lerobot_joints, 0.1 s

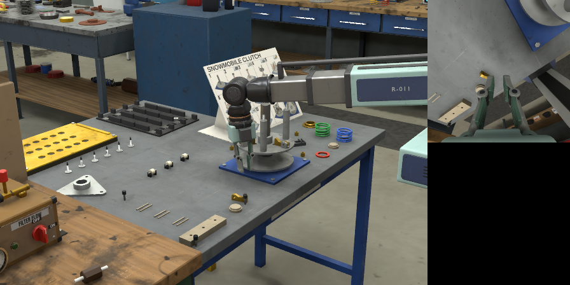R joints -21 83 81 84 1 -90 -123, 608 212 94, -10 -3 -99, -59 -80 8, 17. Torso joints 701. Base. Camera -333 1516 795, 59 -72 -36, -78 -62 -2
{"j1.pos": -20.6, "j2.pos": 83.5, "j3.pos": 80.8, "j4.pos": 83.8, "j5.pos": 0.6, "j6.pos": -89.6, "j7.pos": -122.8, "grip.pos": 18, "t1.pos": 701.0, "forward.pos": 0.0, "left.pos": 0.0, "turn_left.pos": 0.0}

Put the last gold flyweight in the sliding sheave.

{"j1.pos": -21.0, "j2.pos": 83.2, "j3.pos": 83.1, "j4.pos": 86.0, "j5.pos": 0.8, "j6.pos": -90.1, "j7.pos": -127.9, "grip.pos": 24, "t1.pos": 701.0, "forward.pos": 0.0, "left.pos": -0.3, "turn_left.pos": 0.0}
